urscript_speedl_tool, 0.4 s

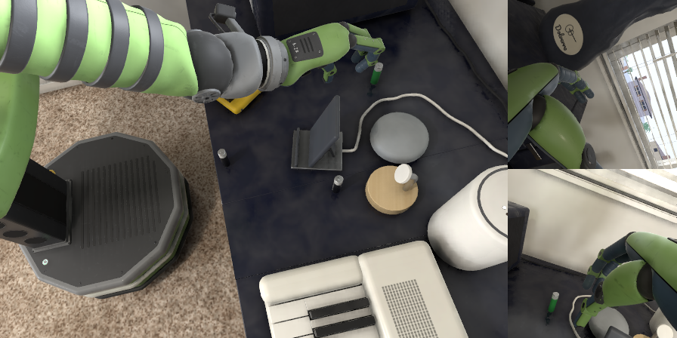R 87 452 369, 42 85 31, 88 -47 10, 36, tips 15 15 146, 23 66 144, 6 67 143. L -166 250 665, 69 -8 -72, -72 -18 -67, 118, tips 15 27 141, 23 -110 144, 6 -110 144. Camera 1446, -10 91 41, 99 11 0

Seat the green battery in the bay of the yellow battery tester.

speedl(in_tool([0.069, 0.066, 0.126, -0.05, -0.32, -0.31]), a=5) # right
rq_move(177) # right
set_thumb([0.000, 0.000, 0.000]) # right
set_index([0.000, 0.000, 0.000]) # right
set_middle([0.000, 0.000, 0.000]) # right
speedl(in_tool([0.000, -0.001, -0.001, 0.00, 0.00, 0.00]), a=5) # left
rq_move(0) # left
set_thumb([0.000, 0.000, 0.000]) # left
set_index([0.000, 0.000, 0.000]) # left
set_middle([0.000, 0.000, 0.000]) # left
